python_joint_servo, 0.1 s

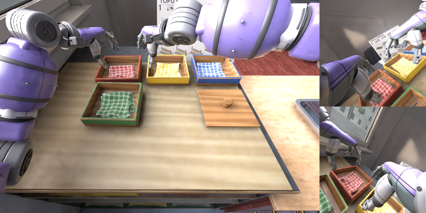R joints 130 26 -98 90 52 -41 64, 660 49 171, 23 26 -94, 87 38 32, 76, tips 15 1 124, 24 92 125, 6 93 125, -10 40 66. L joints 77 29 -14 100 44 -75 9, 656 179 170, 27 -24 -93, -91 25 -33, 70, tips 15 -6 124, 24 -89 125, 6 -93 125, -10 -40 66. Torso joints 298. Base. Head 0 50. Camera 196 0 435, 64 0 -77, 0 -100 0
right.servo_j([2.261, 0.445, -1.712, 1.577, 0.902, -0.713, 1.120])
right.gripper.move(0.076)
right.move_thumb(0.015, 0.001, 0.124)
right.move_index(0.024, 0.092, 0.125)
right.move_middle(0.006, 0.093, 0.125)
right.move_ring(-0.010, 0.040, 0.066)
left.servo_j([1.342, 0.508, -0.249, 1.743, 0.772, -1.309, 0.166])
left.gripper.move(0.070)
left.move_thumb(0.015, -0.006, 0.124)
left.move_index(0.024, -0.089, 0.125)
left.move_middle(0.006, -0.093, 0.125)
left.move_ring(-0.010, -0.040, 0.066)
torso.move(0.298)
base.move(0.000, 0.000, 0.000)
head.move(0.002, 0.872)

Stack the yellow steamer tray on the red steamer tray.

right.servo_j([2.284, 0.456, -1.753, 1.546, 0.968, -0.661, 0.962])
right.gripper.move(0.056)
right.move_thumb(0.015, 0.013, 0.124)
right.move_index(0.024, 0.080, 0.125)
right.move_middle(0.006, 0.081, 0.125)
left.servo_j([1.369, 0.501, -0.297, 1.706, 0.784, -1.277, 0.060])
left.gripper.move(0.049)
left.move_thumb(0.015, -0.019, 0.124)
left.move_index(0.024, -0.076, 0.125)
left.move_middle(0.006, -0.081, 0.125)
head.move(0.001, 0.872)
